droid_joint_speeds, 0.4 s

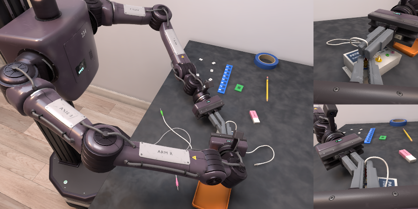R joints 79 25 -100 41 -13 74 -118, 667 -58 71, -6 97 -22, 100 6 0, 4. L joints 78 32 -108 85 13 -5 -98, 662 -50 45, 63 -74 -22, -76 -65 0, 8. Torso joints 554. Camera 546 -589 706, -16 66 -73, 97 23 0

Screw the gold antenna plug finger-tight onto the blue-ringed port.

[0.00, 0.01, 0.00, 0.02, 0.00, -0.01, 0.00, 0.99, 0.04, -0.36, -0.04, -1.14, -0.08, 1.98, 0.01, 1.00, 0.000]
